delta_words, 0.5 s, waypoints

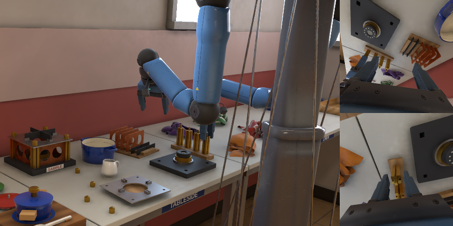R 193 514 1826, 0 100 0, -70 0 -72, 37. L -33 385 1715, 15 91 39, -93 0 36, 86. Base. Camera 613, 2 23 97, 100 -7 0

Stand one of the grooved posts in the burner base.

R down 8 tipaway 0 close 37 L right 0 B500500500
